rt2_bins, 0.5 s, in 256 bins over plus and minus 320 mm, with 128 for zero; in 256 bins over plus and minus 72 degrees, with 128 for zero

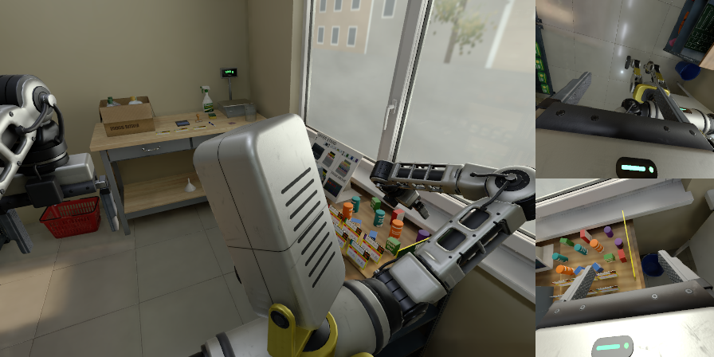R 302 -561 368, 1 -71 -71, -100 -1 -1, 110. L 271 298 584, 0 0 -100, 0 -100 0, 110. Base. Camera -186 169 874, 79 -38 -48, -43 -90 0

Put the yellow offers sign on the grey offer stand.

0 128 124 121 128 128 128 93 128 128 128 128 128 128 0 128 128 128
